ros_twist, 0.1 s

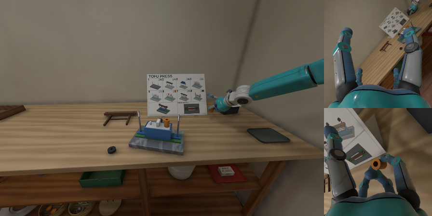R 525 -649 76, 75 -16 -64, -63 13 -77, 62, tips 0 -93 112, 17 0 125, 0 -17 79, -16 0 125. L 343 319 389, 59 -80 -7, -80 -59 5, 126, tips 0 73 123, 73 0 123, 0 -73 123, -73 0 123. Base. Head -31 24. Camera 154 -48 361, 78 -47 -41, -52 -85 0

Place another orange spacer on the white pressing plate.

right_twist: {linear: {x: 0.008, y: 0.139, z: 0.049}, angular: {x: 0.00, y: 0.00, z: 0.08}}
right_gripper: {position: 0.062}
right_thumb: {thumb_x: 0.000, thumb_y: 0.000, thumb_z: 0.000}
right_index: {index_x: 0.000, index_y: 0.000, index_z: 0.000}
right_middle: {middle_x: 0.000, middle_y: 0.000, middle_z: 0.000}
right_ring: {ring_x: 0.000, ring_y: 0.000, ring_z: 0.000}
left_twist: {linear: {x: 0.000, y: 0.000, z: 0.000}, angular: {x: 0.00, y: 0.00, z: 0.00}}
left_gripper: {position: 0.126}
left_thumb: {thumb_x: 0.000, thumb_y: 0.000, thumb_z: 0.000}
left_index: {index_x: 0.000, index_y: 0.000, index_z: 0.000}
left_middle: {middle_x: 0.000, middle_y: 0.000, middle_z: 0.000}
left_ring: {ring_x: 0.000, ring_y: 0.000, ring_z: 0.000}
cmd_vel: {linear: {x: 0.000, y: 0.000}, angular: {z: 0.00}}
head: {pan: 0.00, tilt: 0.00}
